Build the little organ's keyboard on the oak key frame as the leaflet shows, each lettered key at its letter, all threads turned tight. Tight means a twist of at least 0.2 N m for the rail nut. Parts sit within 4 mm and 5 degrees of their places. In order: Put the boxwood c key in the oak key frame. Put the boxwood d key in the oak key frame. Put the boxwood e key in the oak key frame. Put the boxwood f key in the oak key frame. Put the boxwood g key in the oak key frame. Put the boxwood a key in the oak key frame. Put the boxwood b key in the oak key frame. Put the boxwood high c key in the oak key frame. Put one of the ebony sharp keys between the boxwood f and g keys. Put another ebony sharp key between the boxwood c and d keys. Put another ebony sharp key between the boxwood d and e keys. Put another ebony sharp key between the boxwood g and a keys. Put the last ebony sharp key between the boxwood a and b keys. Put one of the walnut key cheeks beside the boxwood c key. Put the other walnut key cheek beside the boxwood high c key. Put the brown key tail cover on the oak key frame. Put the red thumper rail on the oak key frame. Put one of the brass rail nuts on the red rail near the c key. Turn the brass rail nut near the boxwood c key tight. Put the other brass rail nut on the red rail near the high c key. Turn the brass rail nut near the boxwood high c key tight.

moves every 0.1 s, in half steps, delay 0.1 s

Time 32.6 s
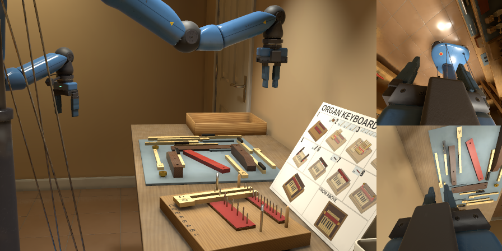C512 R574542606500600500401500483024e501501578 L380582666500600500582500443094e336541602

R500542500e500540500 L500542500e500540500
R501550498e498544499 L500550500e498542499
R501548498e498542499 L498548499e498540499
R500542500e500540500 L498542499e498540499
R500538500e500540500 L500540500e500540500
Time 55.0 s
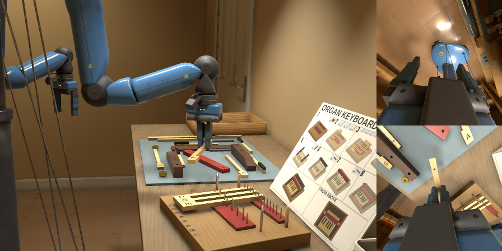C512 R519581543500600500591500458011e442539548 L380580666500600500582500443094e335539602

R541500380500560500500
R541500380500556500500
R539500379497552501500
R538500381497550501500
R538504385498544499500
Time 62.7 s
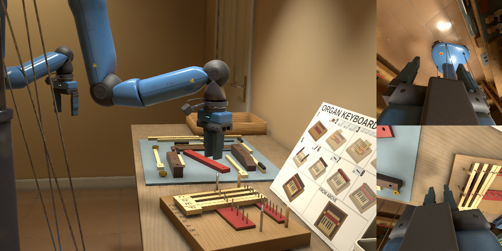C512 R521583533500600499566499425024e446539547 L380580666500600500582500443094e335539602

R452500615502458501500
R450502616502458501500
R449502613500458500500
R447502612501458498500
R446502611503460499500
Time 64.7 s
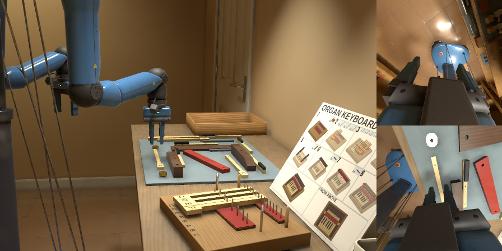C512 R476595613500600500599500515024e430540548 L380580666500600500582500443094e335539602

R500530500
R500544500
R500550500
R500540500
R500524500
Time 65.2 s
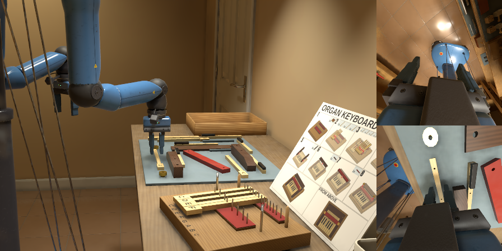C512 R476607613500600500599500516024e430540549 L380580666500600500582500443094e335539602

R500510500
hold
R500500500
R500500500500500500476
hold
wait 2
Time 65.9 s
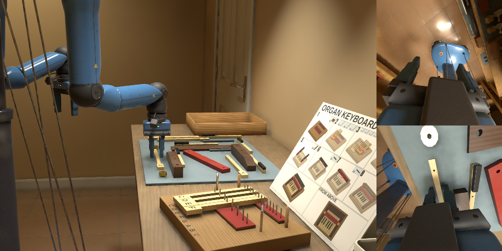C512 R476608613500600500599500516024e430540549 L380580666500600500582500443094e335539602

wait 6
R501500498
hold
hold
hold
R500478500
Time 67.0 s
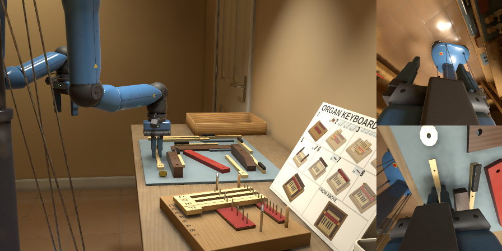C512 R477608613500600500599500516011e430540549 L380580666500600500582500443094e335539602

R501454498
R506428495500502500500
R515410486500506500500
R534414461500516500500
R554432433499524502500
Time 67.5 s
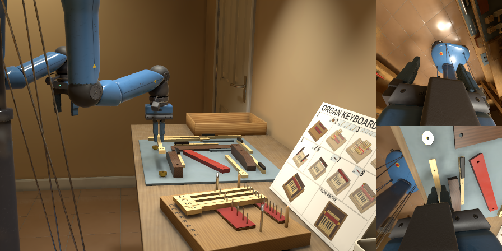C512 R479591610500600501599499512011e429540548 L380580666500600500582500443094e336539602

R562456409499528502500
R567478396498530499500
R564492389498532499500
R561498387497534501500
R559500385496534499500
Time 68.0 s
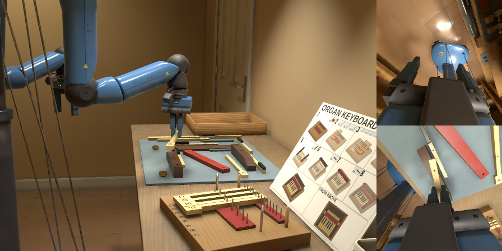C512 R498582581499600501598501481011e427540548 L380580666500600500582500443094e336539602

R559500383497536498500
R554500382498538499500
R551500380498538499500
R551500380497538501500
R549500379497540501500
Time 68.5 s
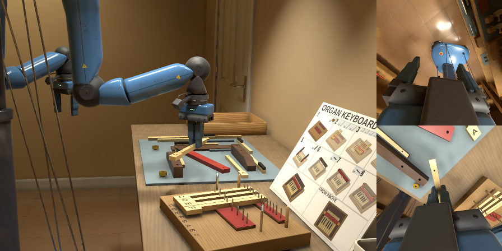C512 R512582552500600501587501451011e432540550 L380580666500600500582500443094e335539602

R548500378498540499500
R548500378498540499500
R547500379497540501500
R547500379497538501500
R548500378497536501500
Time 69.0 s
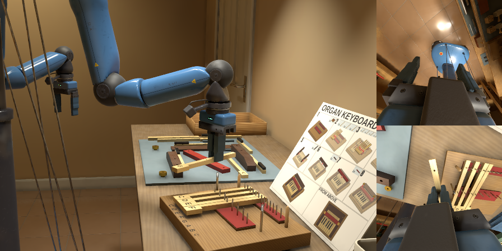C512 R525582519500600501563501422011e449538544 L380580666500600500582500443094e335539602

R548500378498534499500
R546502381498530499500
R542508390498526499500
R532522415498518499500
R521532444498508499500
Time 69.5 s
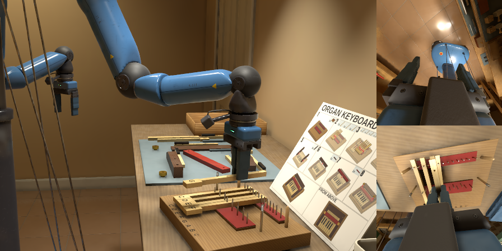C512 R538585486500600501538501407011e469528527 L380580666500600500582500443094e336539602

R509532472
R503524492
R500516500
R500510500
R500506500
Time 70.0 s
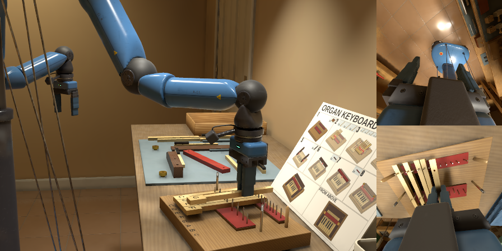C512 R539591482500600500537500407011e471526524 L380580666500600500582500443094e335539602

hold
hold
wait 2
R500500500
R502504501
R502506501
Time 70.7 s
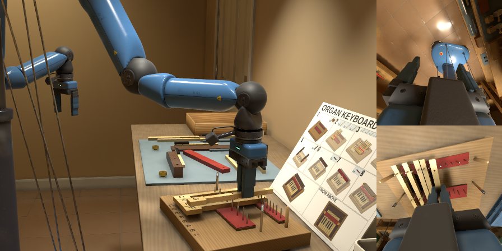C512 R539592482500600500537500407011e472526524 L380580666500600500582500443094e335539602

R500506500
R500506500
R500506500
R500508500
R500510500
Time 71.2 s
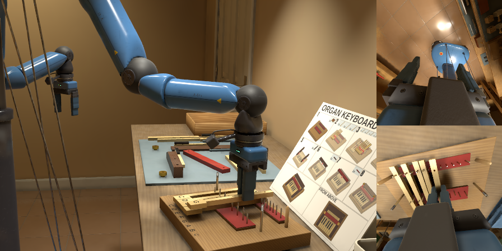C512 R540594483500600500537500407011e472526524 L380580666500600500582500443094e335539602

R500510500
R500508500
R500510500
R500510500
R500508500
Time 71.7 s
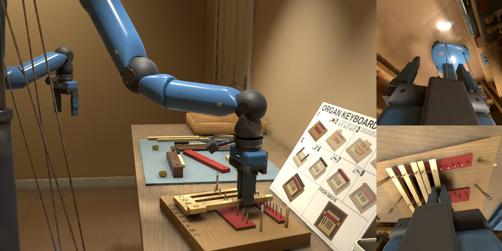C512 R540597483500600500537500407011e472525524 L380580666500600500582500443094e335539602

R500508500
R500510500
R500510500
R500506500
R500502500
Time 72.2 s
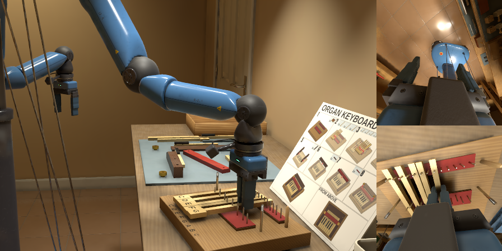C512 R540599483500600500537500407011e473525524 L380580666500600500582500443094e335539602

hold
hold
R500502500500500500510
R500502500500500500507
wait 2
R500500500
hold
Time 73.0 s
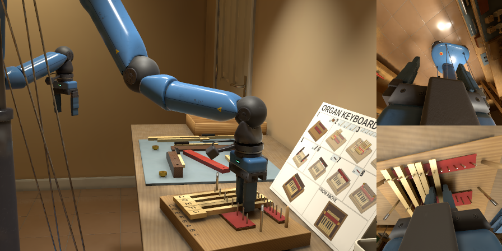C512 R540600483500600500537500407018e473525524 L380580666500600500582500443094e335539602

hold
hold
R500478500
R499458502500500500504
R500444514
R502438533
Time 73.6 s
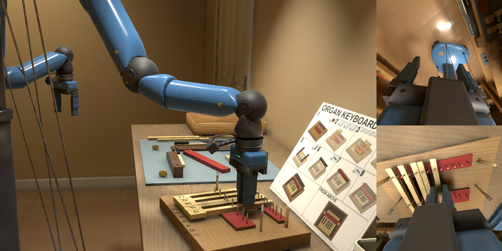C512 R540595483500600500537500407018e472526524 L380580666500600500582500443094e335539602

R506446569500492500500
R506464604500480500500
R508480622499468502500
R509492628501456503500
R509498628502448501500
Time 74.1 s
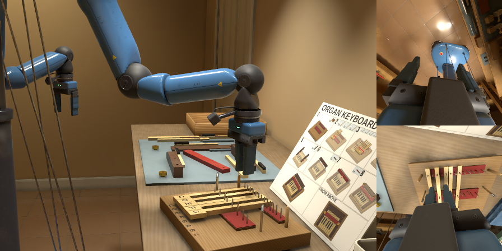C512 R541583504500600499550499413022e467531535 L380580666500600500582500443094e335539602

R509502625502444501500
R508502627502440501500
R509500628501438498500
R509500628501438498500
R509500628502440501500
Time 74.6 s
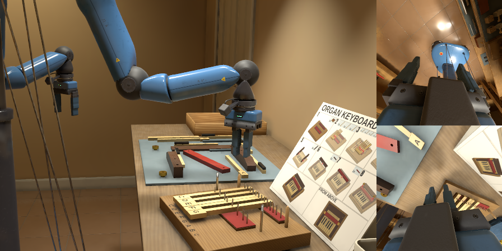C512 R543583540500600499588499452022e464533547 L380580666500600500582500443094e335539602

R509500628502442501500
R509504625502446501500
R508518615500452500500
R507532599501460498500
R505544564503474499500
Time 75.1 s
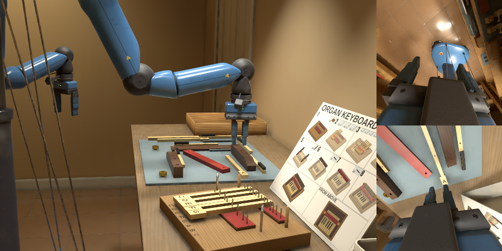C512 R545585574500600499600500504022e468532558 L380580666500600500582500443094e335539602

R504548529503486499500
R502538508
R500522500500498500500
hold
R500502500
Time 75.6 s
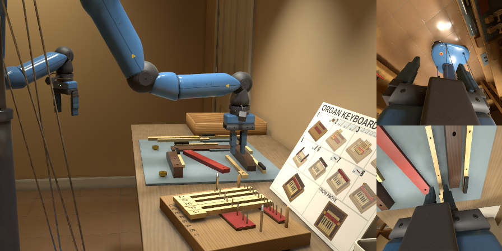C512 R546595583500600500598500518022e470530561 L380580666500600500582500443094e335539602

hold
hold
hold
R502514501
R502532504
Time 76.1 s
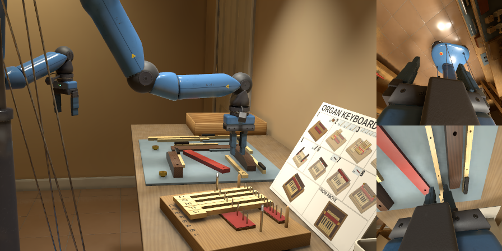C512 R546595584500600500598500518022e470530561 L380580666500600500582500443094e335539602

R502544504
R502550501
R500540500
R500522500
R500508500
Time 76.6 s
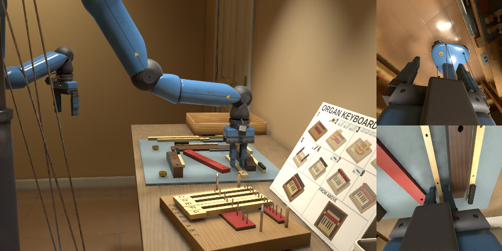C512 R547607584499600500598501518022e472529562 L380580666500600500582500443094e335539602

R498502499
hold
R500500500501500498478
hold
hold
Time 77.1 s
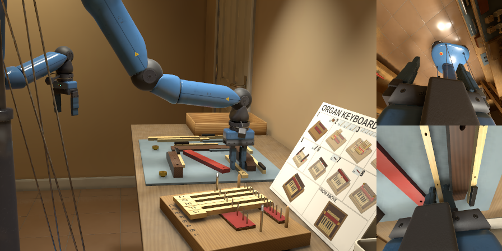C512 R547608584500600500598500518022e472529562 L380580666500600500582500443094e335539602

hold
hold
hold
hold
hold
R500480500
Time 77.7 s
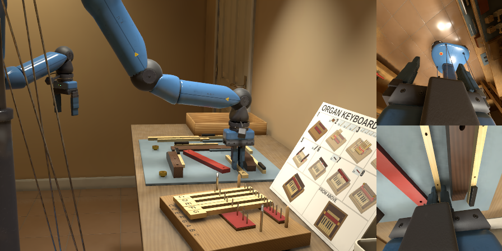C512 R547608584500600500598500518011e472529562 L380580666500600500582500443094e335539602

R498456499
R497430491499502502500
R496412478499508502500
R492414448500518500500
R486430415502530501500
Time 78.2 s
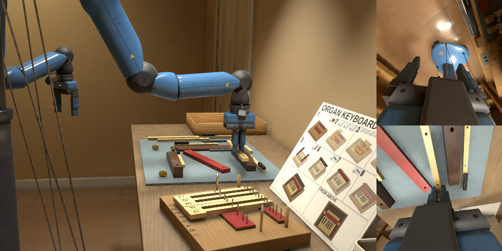C512 R546591581501600500599499514011e469531560 L380580666500600500582500443094e336539602

R482454393501538503500
R481476380499542502500
R480490374499546502500
R480498374499548502500
R481500375499550502500
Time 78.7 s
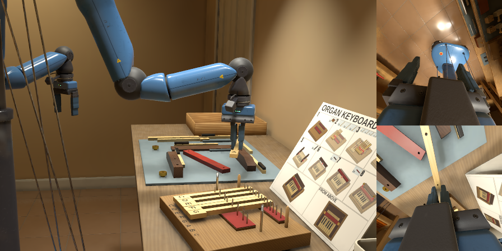C512 R541582549500600501597500475011e462534551 L380580666500600500582500443094e336539602

R480502374497552501500
R480502374498552499500
R478500376500550500500
R481500375499550502500
R481500375497548501500
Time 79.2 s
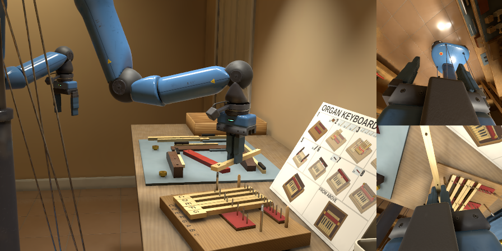C512 R536582515500600501574501433011e460534541 L380580666500600500582500443094e336539602

R481500375498544499500
R480500377500542500500
R481504380499538502500
R482512388497530501500
R486524418498518499500
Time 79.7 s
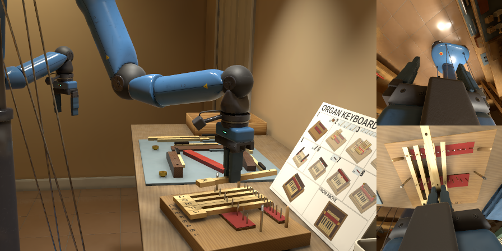C512 R531583481500600501542501409011e465530527 L380580666500600500582500443094e336539602

R492532448
R495530475
R497522493
R502516501
R502510501
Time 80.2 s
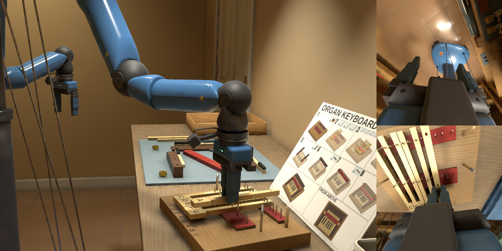C512 R529590471500600500537500407011e466527521 L380580666500600500582500443094e335539602

R500504500
hold
hold
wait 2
R500500500
R500504500
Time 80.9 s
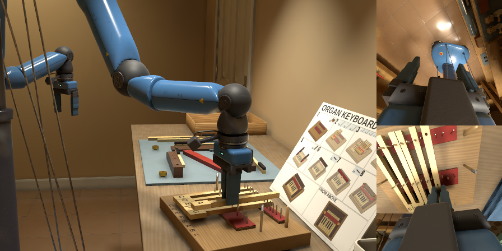C512 R529592471500600500537500407011e467527521 L380580666500600500582500443094e335539602

R500506500
R500504500
R500504500
R500508500
R500510500
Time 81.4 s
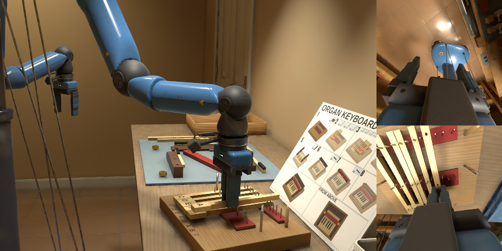C512 R529593471500600500537500407011e467527521 L380580666500600500582500443094e335539602

R500508500
R500508500
R500510500
R500510500
R500508500
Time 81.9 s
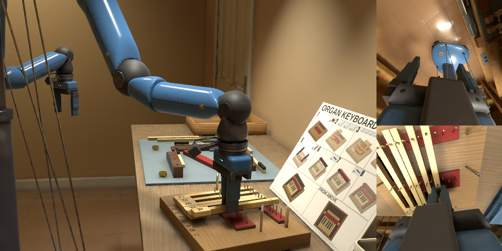C512 R529596471500600500537500407011e467527521 L380580666500600500582500443094e335539602

R500508500
R500510500
R500510500
R498510499
R498506499
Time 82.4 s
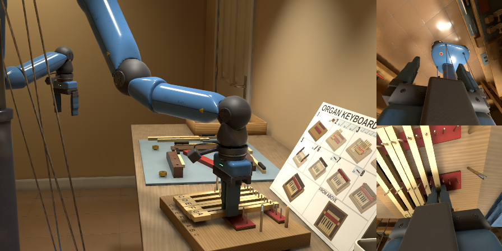C512 R529599471500600500537500407011e467527520 L380580666500600500582500443094e335539602

R500502500
hold
hold
R500500500500502500510
R500500500500502500507
hold
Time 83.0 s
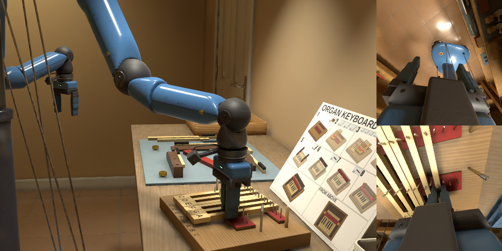C512 R529600471500600500536500407011e467527520 L380580666500600500582500443094e335539602

hold
hold
hold
hold
hold
R500478500
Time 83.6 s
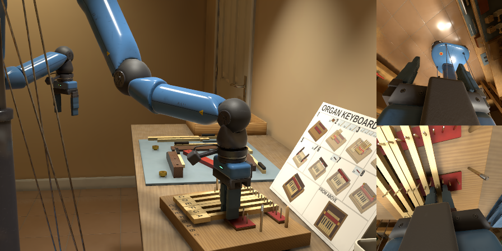C512 R529600471500600500536500407018e467527520 L380580666500600500582500443094e335539602

R499456502500500500508
R497442515
R492438536500498500500
R487446571500488500500
R482462604501478503500
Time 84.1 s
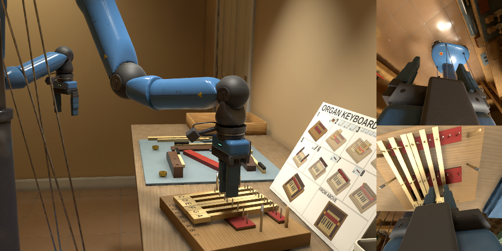C512 R528586477501600500538499407026e464529524 L380580666500600500582500443094e335539602

R478476621501468503500
R477488625502460501500
R476494627502454501500
R476496627502450501500
R478496628502446501500
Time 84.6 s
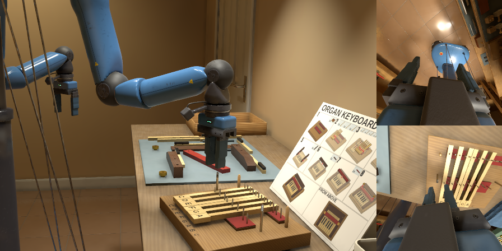C512 R522581510500600499568499427026e451537540 L380580666500600500582500443094e335539602

R476496629502442501500
R476498629503440499500
R476498627503440499500
R476496627500438500500
R478496628500434500500
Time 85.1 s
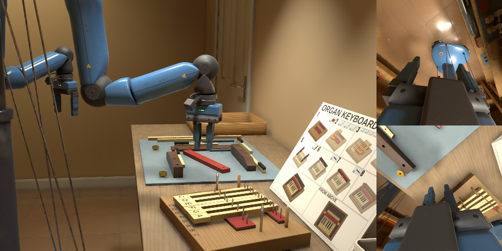C512 R515580546500600499596500474026e438539549 L380580666500600500582500443094e335539602

R478496628502434501500
R478496628502434501500
R478496628502434501500
R476496629502434501500
R476496629502432501500
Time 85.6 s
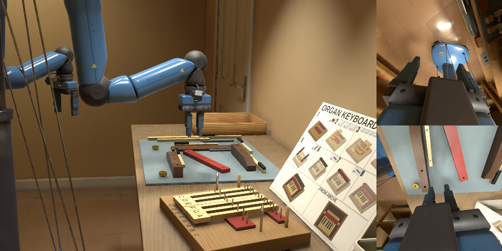C512 R509578581500600499593500536026e436540552 L380580666500600500582500443094e335539602

R476496629502432501500
R478496628502436501500
R478496628502436501500
R476496629502438501500
R476494629502440501500
